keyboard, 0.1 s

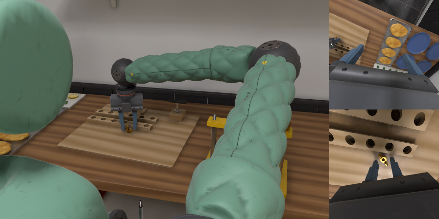R -142 547 1008, 0 100 0, 100 0 6, 33. L -493 266 936, 0 100 0, -99 0 15, 110. Camera 582, -1 43 90, 100 2 0

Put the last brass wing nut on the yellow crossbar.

R> f4
